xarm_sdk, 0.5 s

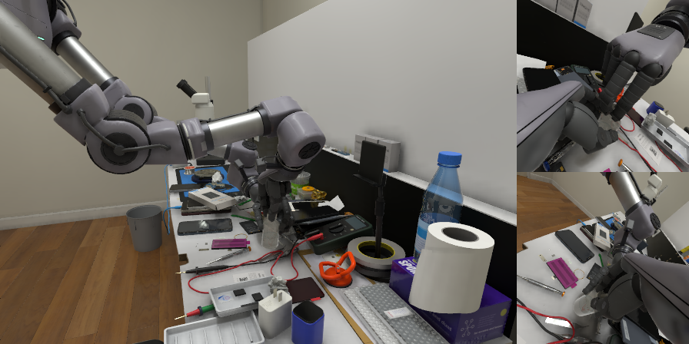R 537 -111 87, 0 0 -100, -10 100 0, 11, tips 20 32 124, 21 57 125, 5 58 125, -12 43 56, -28 40 50. L 542 -104 48, -35 -79 -50, -91 41 -1, 31, tips 22 -23 124, 23 -71 125, 5 -68 124, -12 -43 56, -28 -40 50. Base. Camera 319 -733 378, 28 92 -28, 96 -29 -1
right.set_servo_cartesian([537.5, -110.7, 86.9, 179.8, 0.1, -174.3])
right.set_gripper_position(96)
right.move_thumb(19.9, 31.9, 123.7)
right.move_index(21.4, 57.4, 124.8)
right.move_middle(5.0, 58.1, 125.1)
right.move_ring(-11.8, 43.0, 55.7)
right.move_little(-27.8, 40.3, 50.4)
left.set_servo_cartesian([541.9, -104.4, 47.6, -178.4, -60.1, -115.9])
left.set_gripper_position(275)
left.move_thumb(21.6, -23.4, 124.2)
left.move_index(22.6, -70.7, 125.3)
left.move_middle(5.0, -68.2, 124.2)
left.move_ring(-11.8, -42.7, 55.7)
left.move_little(-27.7, -40.0, 50.4)
base.move(0.0, 0.0, 0.0)

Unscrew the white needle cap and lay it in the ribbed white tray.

right.set_servo_cartesian([535.9, -110.2, 86.6, 179.7, 0.0, -172.1])
right.set_gripper_position(0)
right.move_thumb(13.4, 62.6, 111.0)
right.move_index(20.2, 42.3, 118.9)
right.move_middle(5.0, 39.9, 115.8)
right.move_ring(-11.7, 43.0, 55.6)
right.move_little(-27.4, 39.5, 50.9)
left.set_servo_cartesian([535.7, -102.8, 41.2, -180.5, -60.0, -114.6])
left.set_gripper_position(138)
left.move_thumb(21.8, -70.4, 101.2)
left.move_index(20.5, -43.0, 115.4)
left.move_middle(5.0, -46.0, 115.2)
left.move_ring(-11.7, -42.8, 55.6)
left.move_little(-27.3, -39.2, 51.0)
